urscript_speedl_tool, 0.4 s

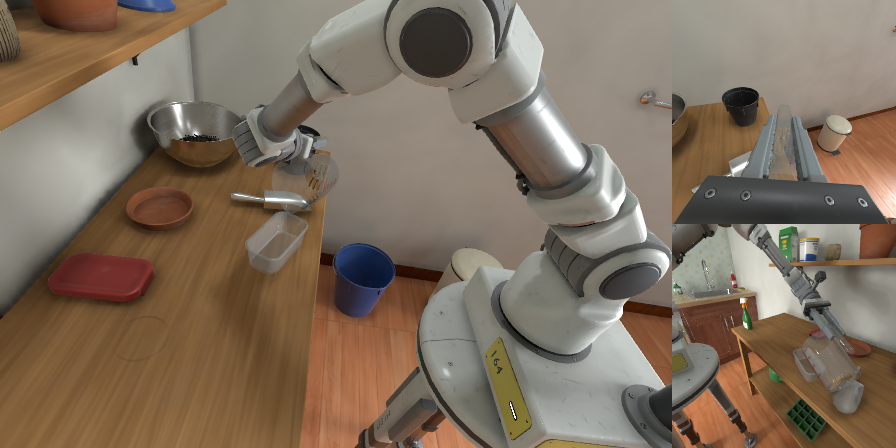R 19 358 710, 39 35 85, 91 0 -41, 22. Camera 1384, 12 63 77, 98 -18 0

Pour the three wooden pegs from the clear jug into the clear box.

speedl(in_tool([-0.022, 0.000, -0.108, 0.00, 0.70, 0.00]), a=5)
rq_move(255)
